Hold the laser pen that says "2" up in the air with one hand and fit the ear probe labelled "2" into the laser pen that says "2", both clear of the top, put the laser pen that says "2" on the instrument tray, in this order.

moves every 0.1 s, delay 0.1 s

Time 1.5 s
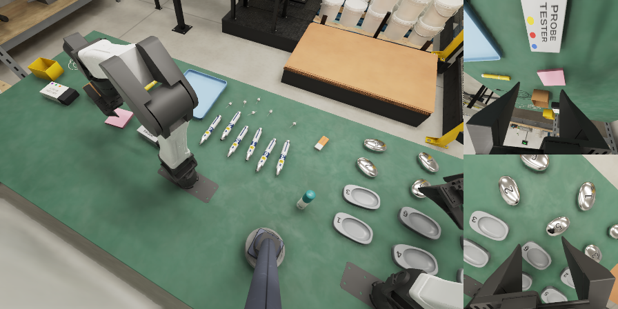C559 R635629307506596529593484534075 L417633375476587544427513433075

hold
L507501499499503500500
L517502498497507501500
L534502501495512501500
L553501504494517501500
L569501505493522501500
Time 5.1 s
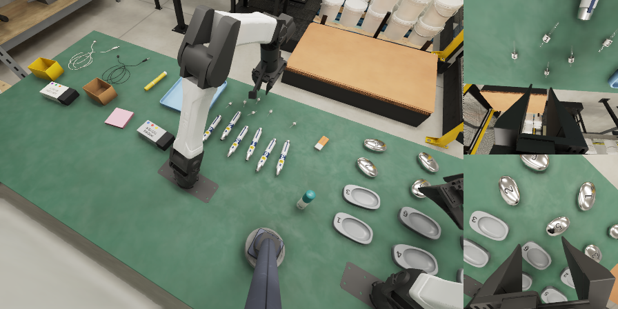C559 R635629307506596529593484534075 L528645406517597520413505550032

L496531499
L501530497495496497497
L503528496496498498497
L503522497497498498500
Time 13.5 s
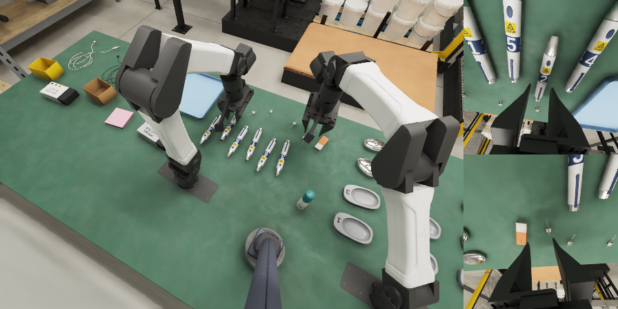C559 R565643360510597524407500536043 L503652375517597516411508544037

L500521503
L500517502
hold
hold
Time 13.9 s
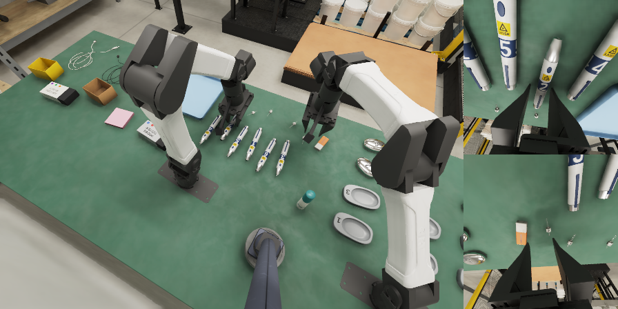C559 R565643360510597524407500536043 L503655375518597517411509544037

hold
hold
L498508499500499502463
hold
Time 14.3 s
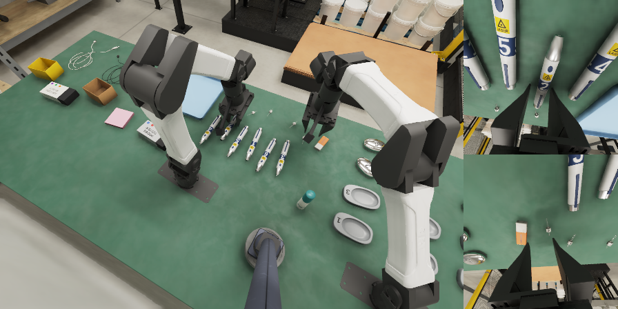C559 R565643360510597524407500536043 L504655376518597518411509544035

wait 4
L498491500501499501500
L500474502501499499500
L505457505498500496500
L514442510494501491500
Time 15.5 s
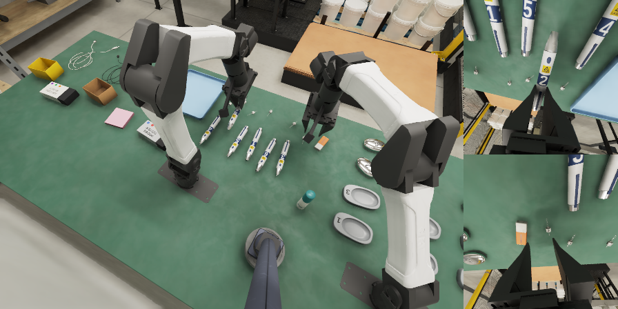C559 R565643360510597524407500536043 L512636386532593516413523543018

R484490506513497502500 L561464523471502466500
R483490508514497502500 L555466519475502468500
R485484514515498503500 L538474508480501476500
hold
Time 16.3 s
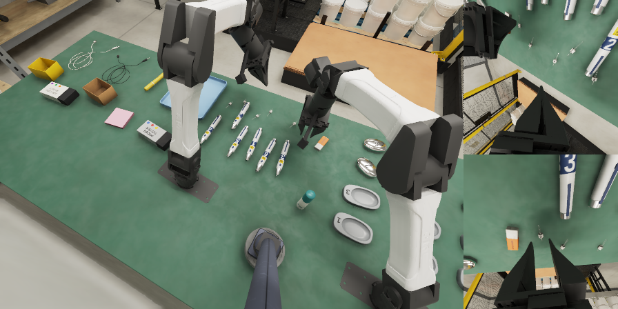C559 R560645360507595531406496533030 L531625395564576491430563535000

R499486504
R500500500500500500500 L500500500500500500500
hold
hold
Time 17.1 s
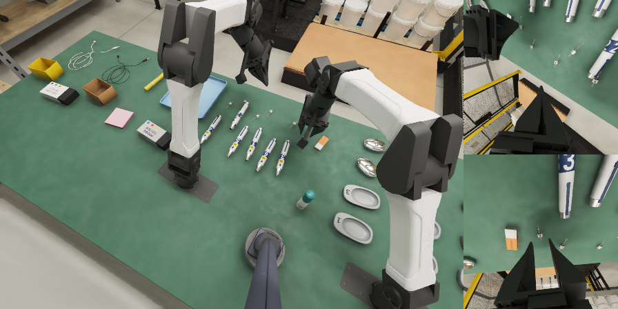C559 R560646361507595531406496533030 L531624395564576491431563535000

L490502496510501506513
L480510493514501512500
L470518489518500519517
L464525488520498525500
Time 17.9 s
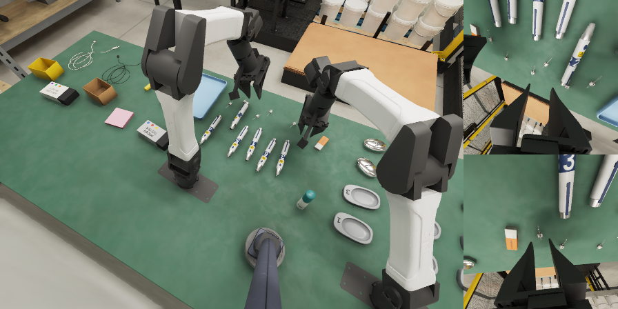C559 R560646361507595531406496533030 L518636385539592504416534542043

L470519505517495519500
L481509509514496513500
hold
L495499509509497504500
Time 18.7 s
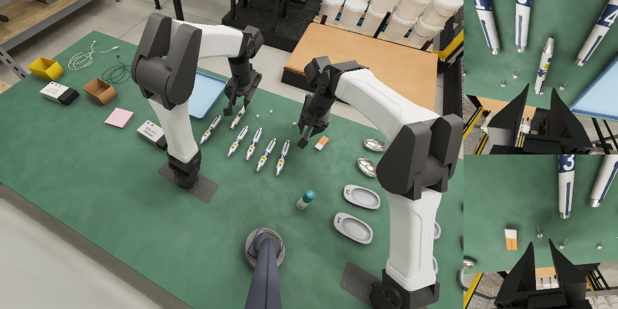C559 R560646361507595531406496533030 L509643386519597518410509542043

hold
L499510498501499502496
L499522496500499503494
L498530494499499504500
L499535495
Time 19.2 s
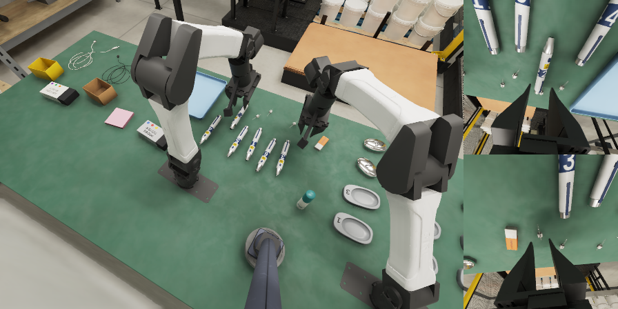C559 R560646361507595531406496533030 L509645385518597518410509543037

L499534498500498504500
L500531501
L500527503
L500524504
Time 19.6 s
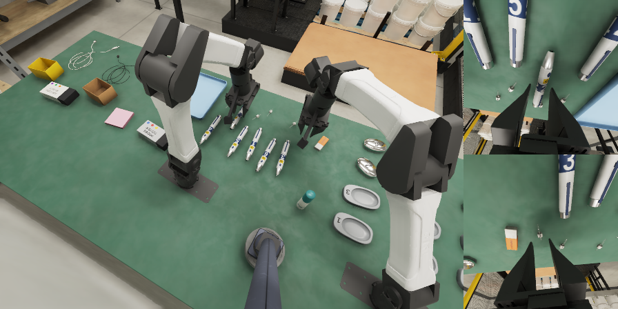C559 R560646361507595531406496533030 L509653383516597516410508542037

L499520503
hold
hold
L499512501501499502464
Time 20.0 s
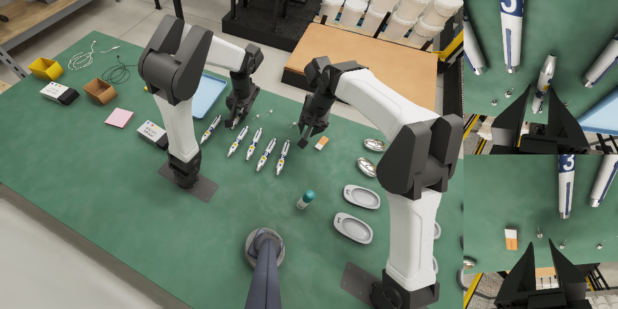C559 R560646361507595531406496533030 L509656384516597517410507542037

hold
hold
hold
hold
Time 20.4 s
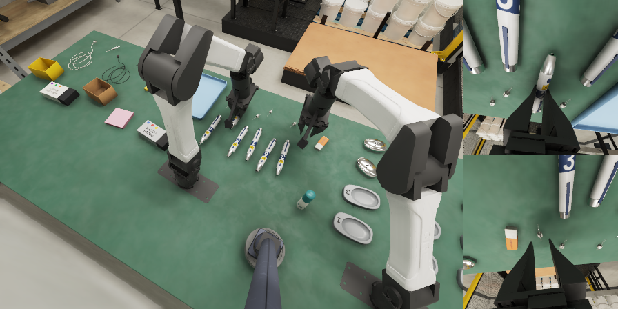C559 R560646361507595531406496533030 L509656384515597518409506542017

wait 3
L501492498501499500500
L503471498501500498500
L507451499500501494500
L514434502497502488500
L526431508492502479500
L535441507485503473500
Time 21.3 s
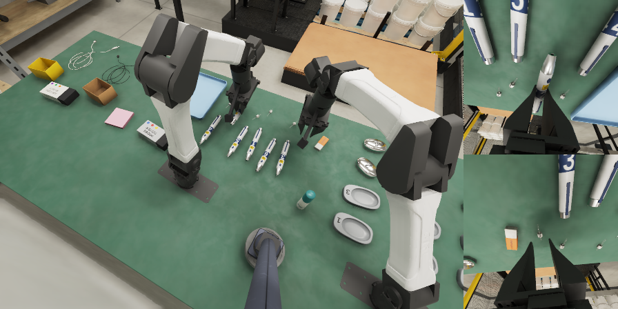C559 R560646361507595531406496533030 L511644386521596518410512542017

L538454502478504469500
R500500501 L542465497474506467500
R503503503501504500500 L545471494473505466500
R506508505502507500500 L544468494474503466500
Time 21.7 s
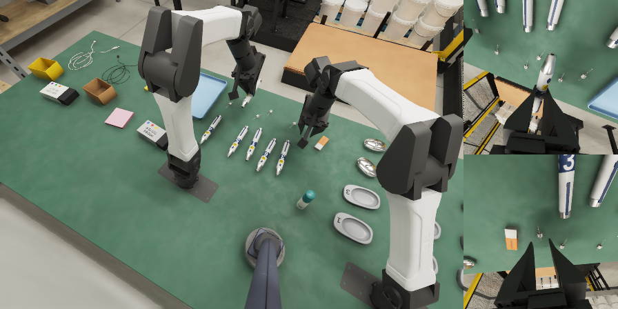C559 R560646361507595531406496533030 L521632391547588504418541539017

R507513505502509500500 L538467495479502470500
R507517504501510499500 L531469497483501475500
R507515504 L521476497
hold
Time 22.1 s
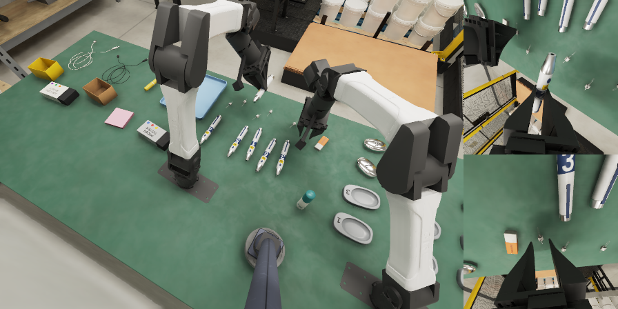C559 R561648360508595530408495538030 L530625390566575491431564534017

hold
L505494499494499495500
hold
hold
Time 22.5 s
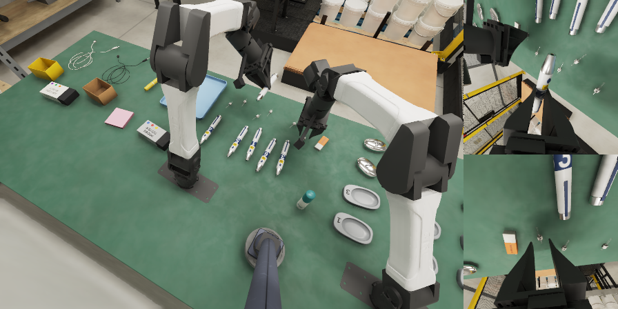C559 R561648361508595531408495540030 L531623389569572489434568532017

hold
R502521500499503498496
R498532497497502497500
R497537495
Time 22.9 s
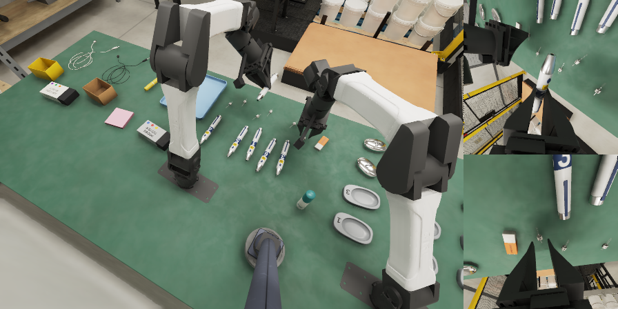C559 R560649361508595531409495540026 L531623389569571488435568532017

R498537496
R499531498
hold
R498521500500501498474
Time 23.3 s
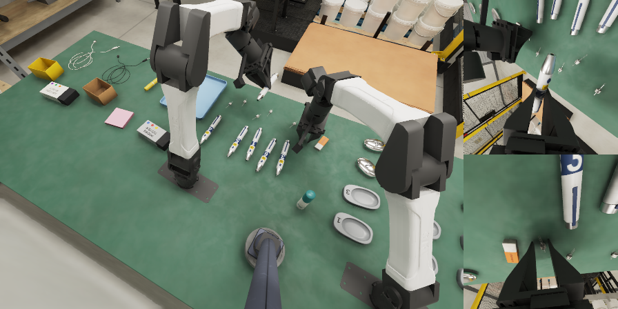C559 R560653360509595529409497541026 L531623389569571488435568532017

hold
R502521499
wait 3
R500493500501502498500
R496465500503502501500
R484443496506501507500
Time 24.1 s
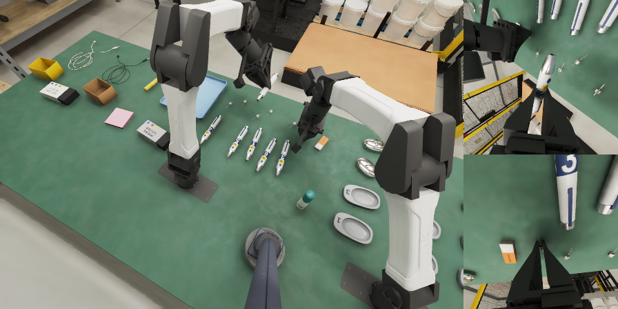C559 R559653360509595530409496541009 L531623389569571488435568532017

R469425492509501515500
R450420489514501524500
R435422488518501533500
R426432487519501538500
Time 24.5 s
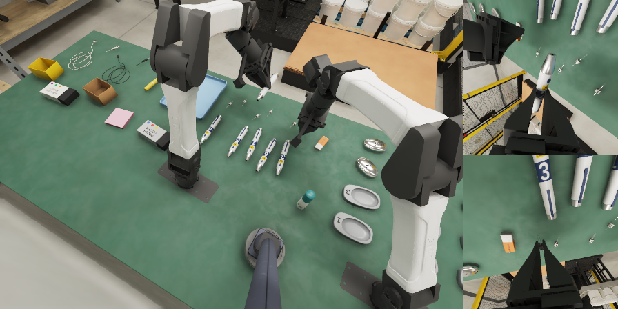C559 R551636358497592539411480540009 L531623389569571488435568532017

R422446493519502540500
R422454505519502541500
R425457515519502540500
R435457519518502535500
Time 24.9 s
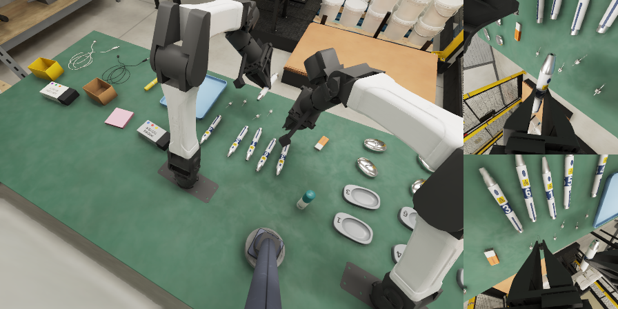C559 R533626355471581550422449537009 L531623389569571488435568532017

R448457518516502529500
R463460514513501522500
hold
hold
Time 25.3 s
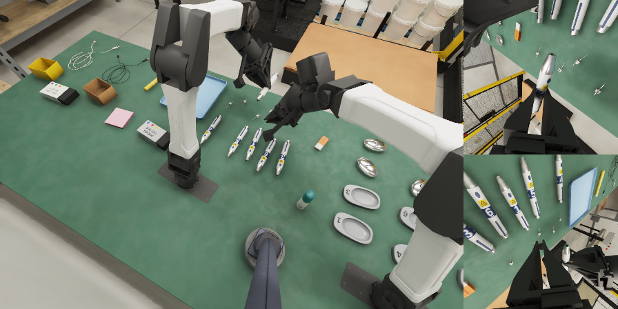C559 R522621360457569558435432533009 L531623389569571488435568532017

hold
hold
hold
R495483496
hold
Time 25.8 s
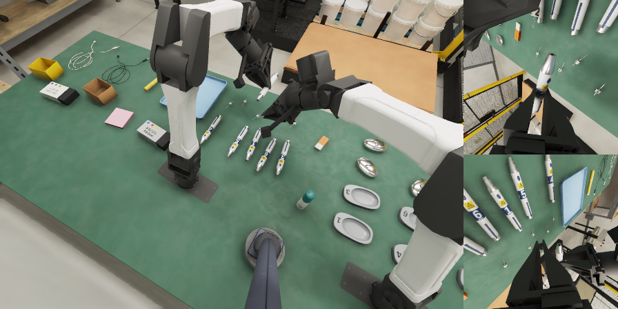C559 R521620361456567560437429532009 L531623389569571488435569532017

R495486497
R491498503500501502500
R487509510497502500500
R481510517
R476509522
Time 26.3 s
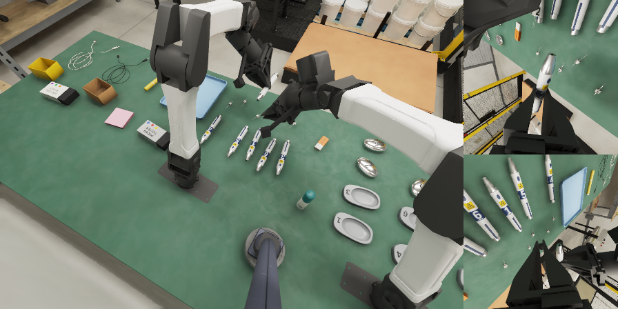C559 R520620361455566560437429532009 L531623389569571488435569532017

R480511518496502499500
R486511511
R491509507
R493507506
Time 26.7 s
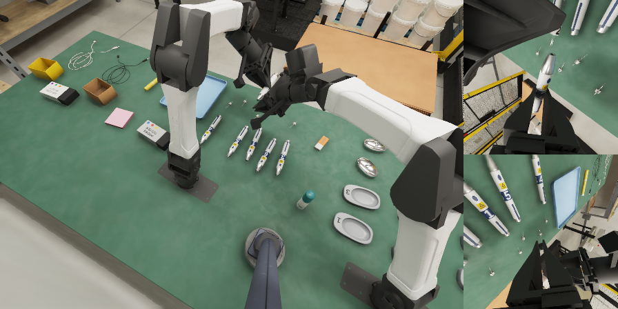C559 R514619367454565560438428531009 L531623389569571488435569532017

hold
hold
hold
hold
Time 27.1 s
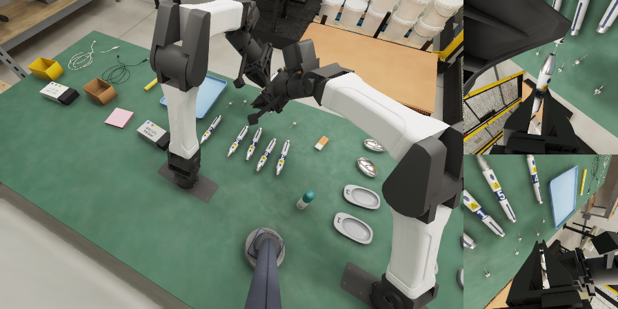C559 R513618369454565560439428532009 L531623390569571488435569532017

R498513500
hold
hold
hold
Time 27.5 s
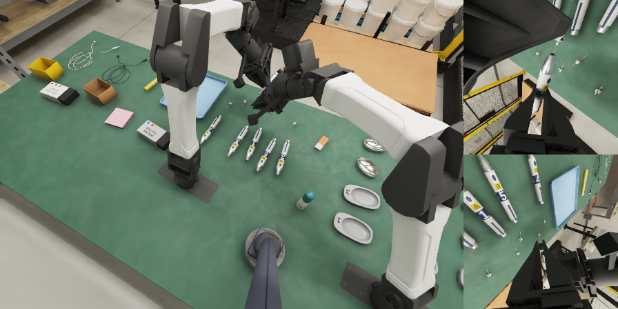C559 R513618368455566560438428532009 L531623390569571488435569532017

hold
R499503501498502500500 L501502497497499499500
R500498501499502502500 L500505494498500500500
R501496501500502502500 L499506492497500501500
R502496502500503502500 L498507491
hold
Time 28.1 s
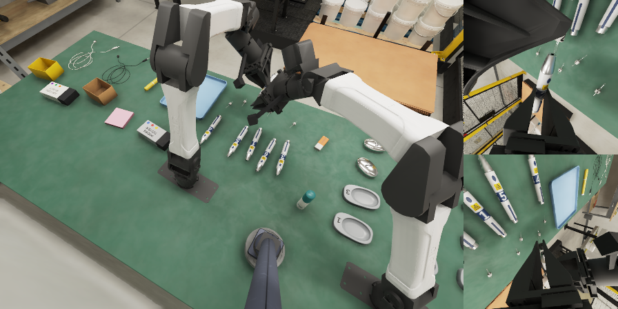C559 R513618369455566560439428533009 L531624389569572487434569532017

L499503494497499501500
R503500500500501499500 L499501491494497502500
R505503498500500497500 L498500489492496502500
R505504498500499497500 L497501489493498502500
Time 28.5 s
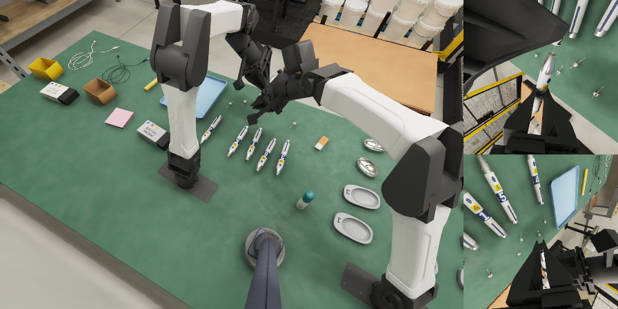C559 R513618369455566560439428534009 L531624388569572487434569531017

R505504497500499496500 L495501489496501502500
R505505497 L495502490498503501500
L494502490499504501500
R505505497 L495501489496502502500
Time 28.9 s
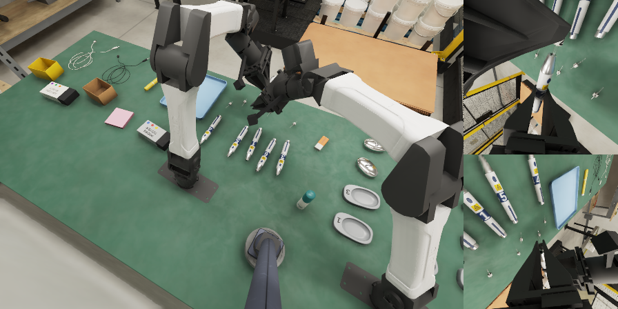C559 R513618368455566560438428533009 L531624388568572487434569530017

R506505497499500497500 L497499489493498502500
R506505496499500496500 L498498489491496503500
L498498489490495503500
R506506495 L497499489492498502500
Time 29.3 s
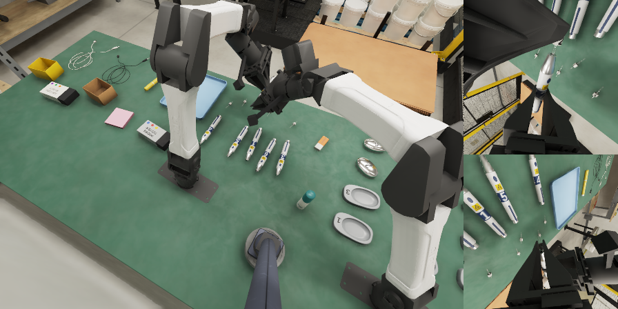C559 R513619368455567559438429533009 L531624388568572487433569529017

R506506496499500496500 L496500489496501502500
R507506496 L495501489498504501500
R507505497 L495501490499504501500
R506500503501503499500 L498500493499502500500
R505495510503506501500 L500499494497499500500
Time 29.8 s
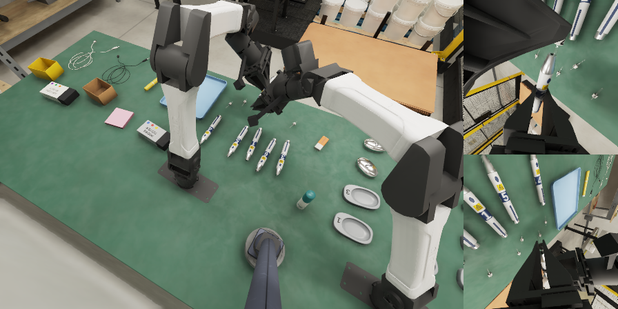C559 R513619368455567559437429532009 L531624388568572486434569530017

R506492513504507502500 L498498487492497502500
R507489516505508503500 L495498478487497504500
R510487520506509503500 L491499471486500505500
R513486525507510503500 L488500466486503506500
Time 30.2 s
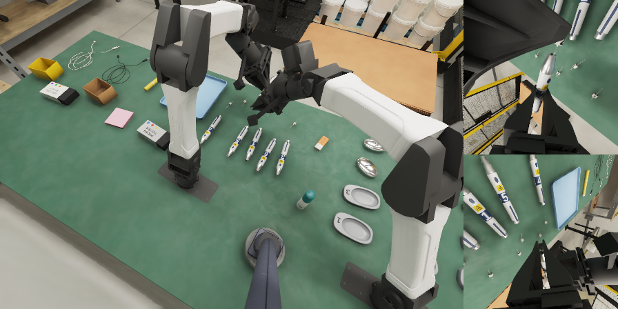C559 R514619368455567560439429534009 L531624387568572486433569529017

R514486526508510502500 L487500466
R514485526508510502500
hold
hold
R509491514507503499500 L498499486494500502500
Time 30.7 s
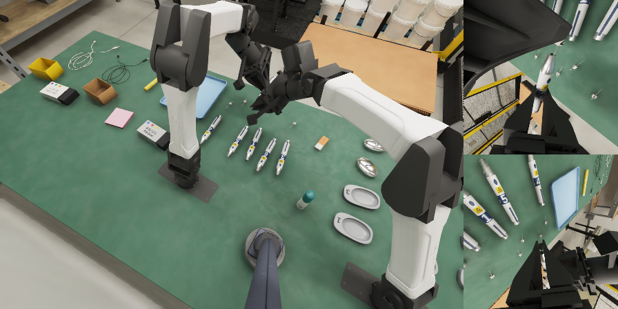C559 R514619368455567559440428535009 L531625387568572486433569529017

R504496503505498497500 L506498501500498499500
R502498500504496496500 L508497507502497498500
R502499498504495496500 L509497510503497497500
R502499499 L508498509
L507498508503498498500
